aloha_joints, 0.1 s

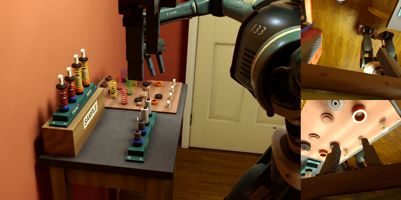R joints 97 64 -110 80 -68 92 -133, 424 -403 75, -31 22 -92, -56 -83 0, 42. L joints 1 121 31 104 130 -108 29, 316 365 389, 0 0 -100, 0 -100 0, 110. Torso joints 406. Base. Camera 218 835 547, 17 -89 -43, -98 -19 1
[0.020, 2.108, 0.535, 1.823, 2.266, -1.889, 0.515, 1.00, 1.693, 1.121, -1.928, 1.390, -1.182, 1.602, -2.325, 0.39, 0.406, 0.000, 0.000, 0.000]

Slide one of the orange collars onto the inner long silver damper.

[0.021, 2.107, 0.534, 1.824, 2.265, -1.889, 0.515, 1.00, 1.651, 1.091, -1.940, 1.258, -1.192, 1.638, -2.522, 0.39, 0.406, 0.000, 0.000, 0.000]
